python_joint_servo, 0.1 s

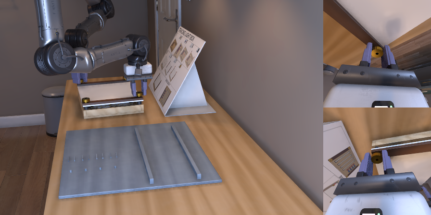R joints -3 17 -32 107 13 -95 120, 317 -148 81, 0 0 -100, -100 -10 0, 27. L joints 33 31 -118 122 16 -81 66, 100 107 77, 0 0 -100, -73 -68 0, 27. Torso joints 641. Base. Camera 167 -1682 521, 14 94 -31, 99 -16 -3
right.servo_j([-0.054, 0.305, -0.565, 1.876, 0.225, -1.660, 2.090])
right.gripper.move(0.027)
left.servo_j([0.584, 0.539, -2.068, 2.136, 0.286, -1.416, 1.146])
left.gripper.move(0.027)
torso.move(0.641)
base.move(0.000, 0.000, 0.000)

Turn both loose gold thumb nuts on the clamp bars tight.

right.servo_j([-0.075, 0.273, -0.526, 1.877, 0.194, -1.670, 2.178])
right.gripper.move(0.001)
left.servo_j([0.705, 0.472, -2.214, 2.141, 0.319, -1.377, 0.804])
left.gripper.move(0.000)
